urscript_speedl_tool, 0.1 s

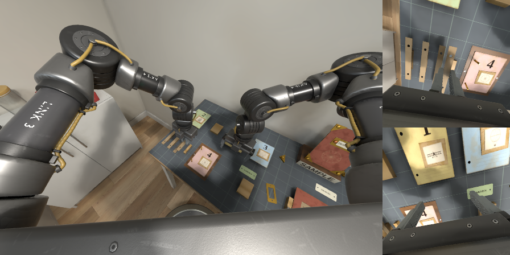R 203 551 285, 0 100 0, 80 0 -60, 110. L -29 548 346, 0 100 0, 80 0 -60, 15. Base. Camera 610, 0 79 62, 100 0 0

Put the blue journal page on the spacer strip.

speedl(in_tool([0.161, 0.166, -0.001, 0.00, 0.00, 0.00]), a=5) # right
rq_move(0) # right
speedl(in_tool([-0.016, 0.098, 0.013, -0.02, -0.03, -0.01]), a=5) # left
rq_move(228) # left
set_base([0.000, 0.000, 0.00])
